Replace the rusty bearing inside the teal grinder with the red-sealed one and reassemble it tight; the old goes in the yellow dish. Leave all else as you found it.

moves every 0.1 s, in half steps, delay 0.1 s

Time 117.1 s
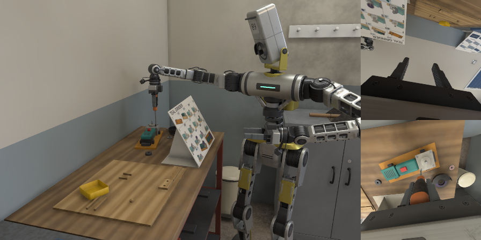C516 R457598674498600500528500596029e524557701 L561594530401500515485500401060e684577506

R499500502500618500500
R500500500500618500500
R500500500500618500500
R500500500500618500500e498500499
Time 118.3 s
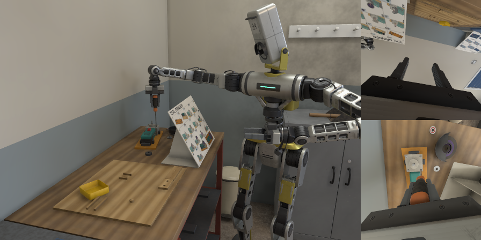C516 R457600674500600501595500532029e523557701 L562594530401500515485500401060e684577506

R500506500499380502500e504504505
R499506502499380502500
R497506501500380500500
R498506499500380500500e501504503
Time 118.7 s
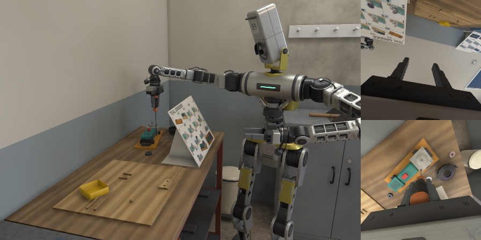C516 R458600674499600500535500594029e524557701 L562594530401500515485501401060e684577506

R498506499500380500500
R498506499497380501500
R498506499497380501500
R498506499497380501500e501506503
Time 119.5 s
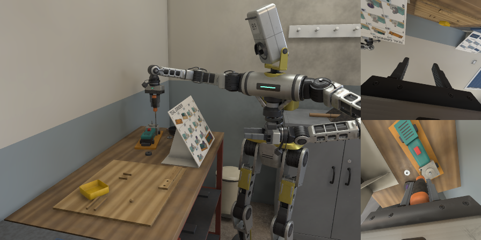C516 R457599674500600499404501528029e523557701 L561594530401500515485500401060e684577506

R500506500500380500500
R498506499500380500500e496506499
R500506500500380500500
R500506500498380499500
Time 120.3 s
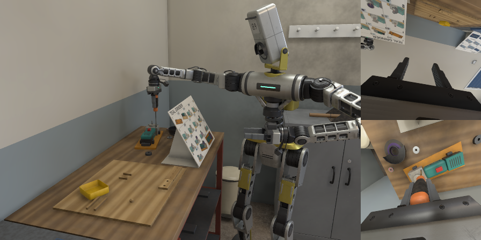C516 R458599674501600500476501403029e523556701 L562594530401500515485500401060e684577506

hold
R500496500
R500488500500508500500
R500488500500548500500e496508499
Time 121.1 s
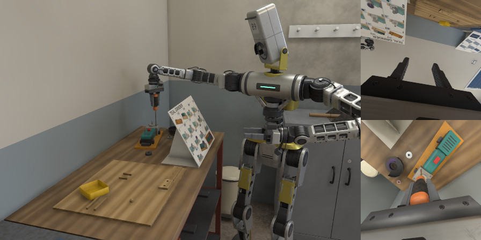C516 R457598674501600499415501447029e523556700 L561594530401500515485500401060e684577506

R500500500500618500500
R498498499500618500500
R500498500500618500500
R500500500499616502500e502502504
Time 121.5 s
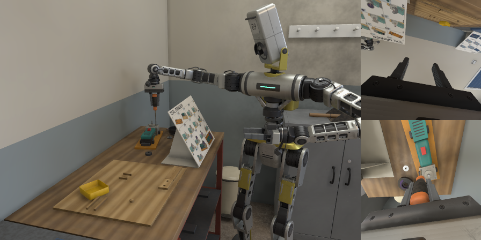C516 R457598674500600499405501532029e523557701 L561594530401500515485500401060e684577506

R500500500499616502500
R500500500500618500500
R500500500501618498500e502500501
R500500500500618500500
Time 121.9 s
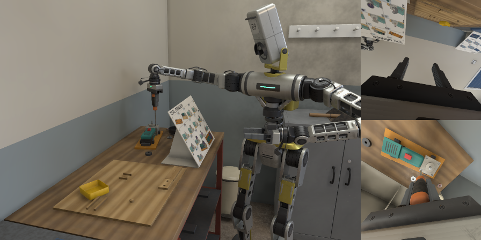C516 R457598674499600499463501593029e524557701 L561594530401500515485500401060e684577506

R500500500500618500500e499506502
R502498501500618500500
R500498500500616500500
R500500500500616500500
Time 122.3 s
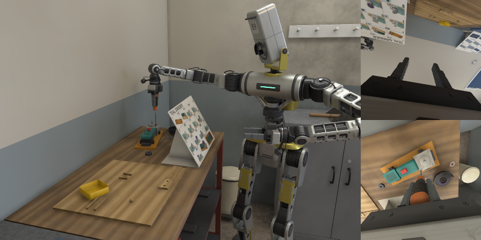C516 R457598674498600500548501588029e524557701 L561594530401500515485500401060e684577506

R500500500500618500500e496504499
R500500500500618500500
R500500500500618500500
R500500500500618500500
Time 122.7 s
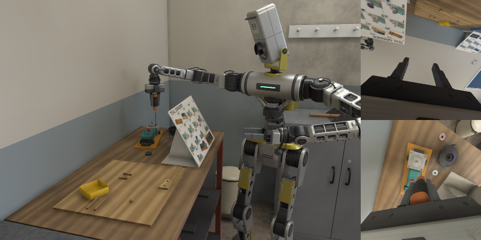C516 R457598674499600502598501519029e523557701 L561594530401500515485500401060e684577506

R500500500500608500500e494504498
R500508500500568500500
R500516500500518500500
R502514501500456500500
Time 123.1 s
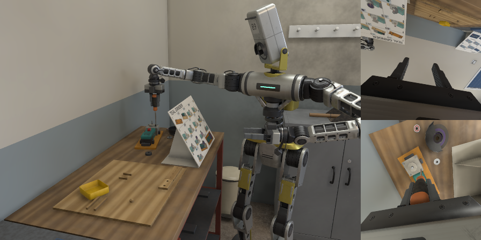C516 R457599674500600502595501468029e523557700 L561594530401500515485500401060e684577506

R500506500500408500500
R497504501500386500500
R497504501500380500500e501504503
R498504499500380500500
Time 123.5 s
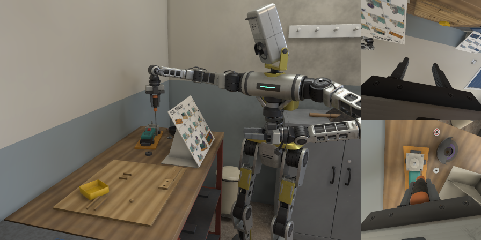C516 R457599674499600501594500533029e523557701 L561594530401500515485500401060e684577506

R498504499500380500500
R498504499500380500500e501502503
R500504500499382502500
R500504500497382501500
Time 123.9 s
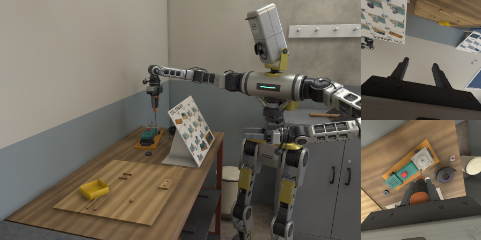C516 R457599674499600501525500597029e524557701 L561594530401500515485500401060e684577506

R497504501498380499500
R498504499500380500500e497504501
R498504499499380502500
R500504500497380501500
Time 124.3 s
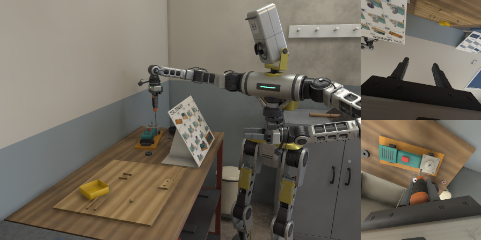C516 R457599674499600499441500581029e524557701 L561594530401500515485500401060e684577506

R500504500497380501500
R498504499500380500500e497506501
R498504499500380500500
R498504499498380499500
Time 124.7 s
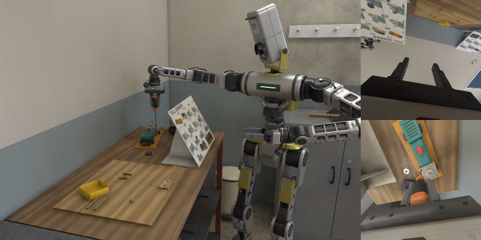C516 R457599674501600499400501507029e523557701 L561594530401500515485500401060e684577506

R500504500497382501500
R500504500499382502500e497502501
R500504500500380500500
R498504499500380500500
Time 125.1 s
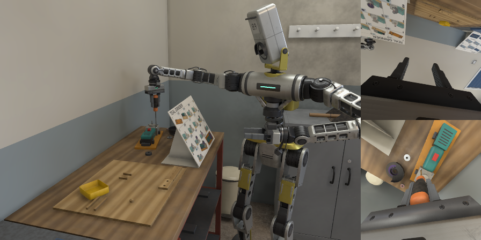C516 R458599674501600499423500436029e523557701 L562594530401500515485500401060e684577506

R500504500498388499500
R500504500498428499500e502502501
hold
R498504499500494500500
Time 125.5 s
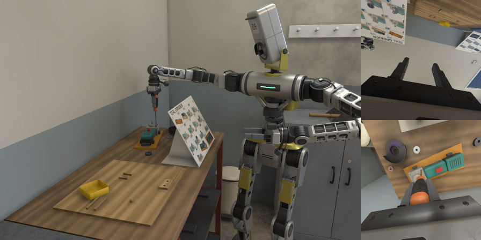C516 R458599674501600500477500403029e523557701 L561594530401500515485501401060e684577506

hold
R500502500
R500494500
R500488500500508500500
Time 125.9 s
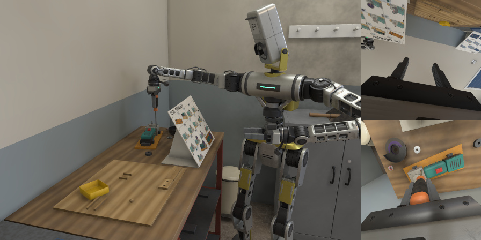C516 R458599674501600500477501403029e523557700 L561594530401500515485500401060e684577506

R500488500500548500500
R500494500500592500500e497504501
R500498500500612500500
R498500499500616500500
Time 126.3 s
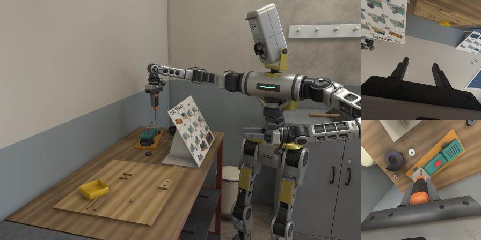C516 R457597674501600499429501430029e523557700 L561594530401500515485500401060e684577506

R500500500500618500500
R500500500499618502500e502504504
R500500500499618502500
R500500500500616500500
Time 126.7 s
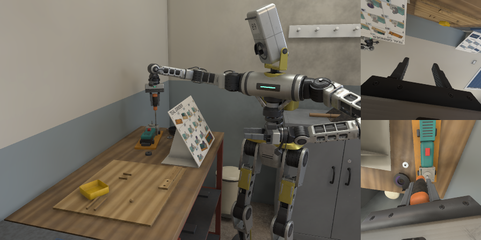C516 R457598674500600498401500510029e523557701 L561594530401500515485501401060e684577506

R500498500500616500500e499502502
R500498500500618500500
R500500500500618500500
R500500500500618500500e499502502
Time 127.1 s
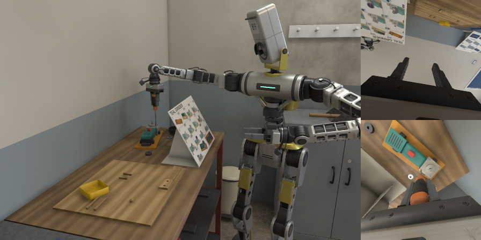C516 R457597674499600499444500583029e524557701 L561594530401500515485500401060e684577506

R500500500500618500500
R500500500500616500500
R500500500500616500500e497502501
R500498500500618500500
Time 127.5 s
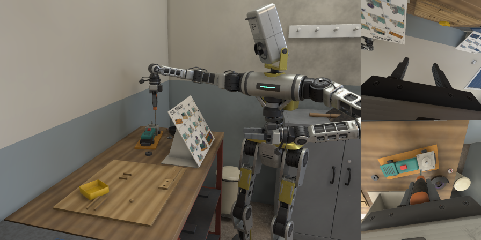C516 R457598674498600500527500596029e524557701 L561594530401500515485500401060e684577506

R500498500500618500500
R500500500500618500500
R500500500500618500500e496504499
R500500500500618500500
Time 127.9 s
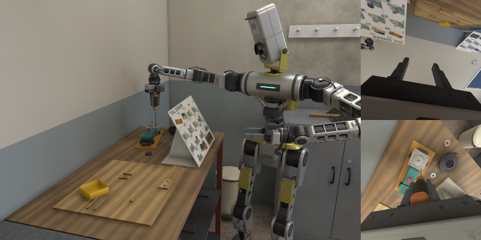C516 R457597674499600501587500550029e523557701 L561594530401500515485500401060e684577506

R500500500500616500500
R500500500500608500500e494502498
R501508498500570500500
R500516500500518500500
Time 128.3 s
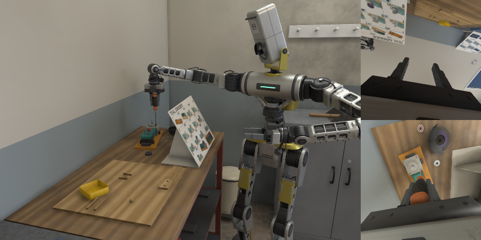C516 R457598674500600502596501472029e523557700 L561594530401500515485500401060e684577506

R502514501500456500500
R500506500500408500500
R498504499500386500500e502502504
R497504501500380500500
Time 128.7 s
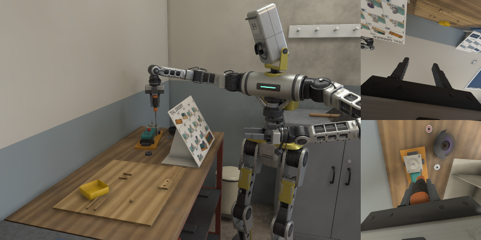C516 R457599674499600502598500522029e523557701 L561594530401500515485500401060e684577506

R497504501500380500500
R500504500500380500500e502502504
R500504500499380502500
R498504499499380502500
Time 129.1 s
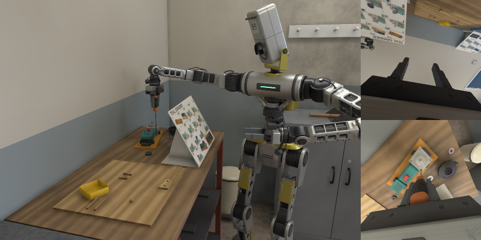C516 R457599674499600501554500584029e523557701 L561594530401500515485500401060e684577506

R497504501498382499500e503500502
R498504499500382500500
R498504499499380502500
R500504500499380502500e502504504
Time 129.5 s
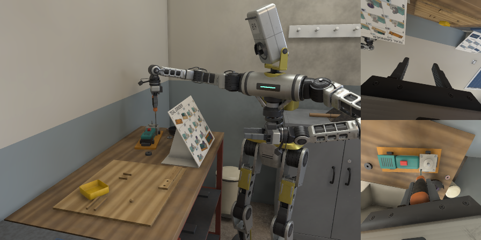C516 R457599674499600500471500596029e524557701 L561594530401500515485500401060e684577506

R498504499498380499500
R498504499498380499500
R498504499498380499500e500502500
R500504500497382501500
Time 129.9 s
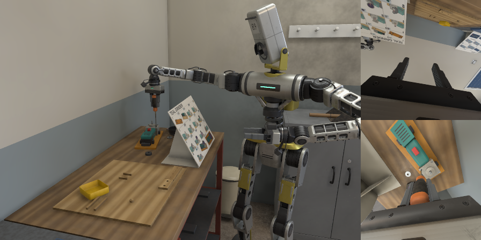C516 R457599674500600499408501538029e523557701 L561594530401500515485500401060e684577506

R500504500497382501500
R500504500500380500500e499504502
R498504499500380500500
R498504499500380500500
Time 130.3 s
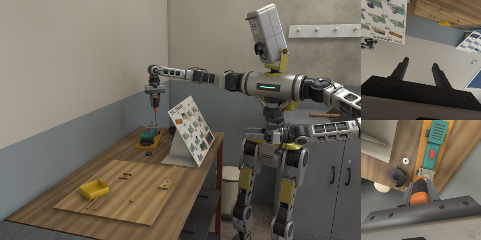C516 R458599674501600499411501454029e523557701 L562594530401500515485500401060e684577506

R500504500498380499500
R500504500498388499500
R500504500498430499500e499506502
R500504500500474500500
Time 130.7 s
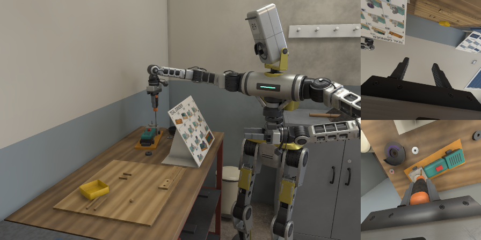C516 R458599674502600500475501403029e523557700 L561594530401500515485500401060e684577506

R498504499500494500500
hold
R500502500
R500494500
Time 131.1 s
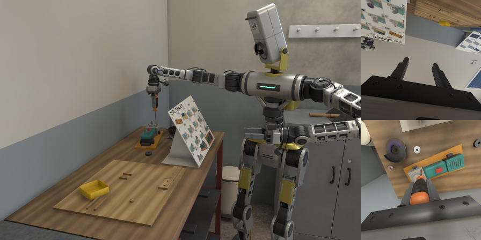C516 R457599674502600501477501403029e522557700 L561594530401500515485500401060e684577506

R500486500498508499500
R500488500500548500500
R500494500500592500500
R500498500500612500500
